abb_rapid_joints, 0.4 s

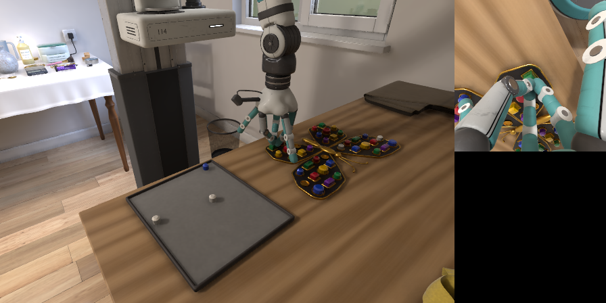R joints -11 44 118 1 17 -80, 485 88 32, 1 0 -100, -1 100 0, 0, tips 0 -1 144, 100 -32 139, 7 6 150, -6 7 149, -99 -32 141. Torso joints 745. Camera 932 -385 385, -70 50 -52, 59 81 -2
MoveAbsJ [-11.4,44.5,118.0,0.7,17.3,-79.8], vmax, fine, tool0;
g_MoveTo 0.0;
Set_thumb [0.0,-1.5,144.2];
Set_index [100.2,-32.3,139.5];
Set_middle [6.5,5.9,150.1];
Set_ring [-6.4,7.1,148.9];
Set_little [-98.9,-32.1,140.6];
Set_torso [744.8];

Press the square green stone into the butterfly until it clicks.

MoveAbsJ [-11.3,43.3,118.7,0.0,17.9,-79.3], vmax, fine, tool0;
Set_thumb [0.0,-8.5,145.2];
Set_index [108.5,-35.1,132.5];
Set_middle [4.5,6.9,147.0];
Set_ring [-5.4,7.1,145.9];
Set_little [-108.3,-35.3,133.2];
Set_torso [743.4];
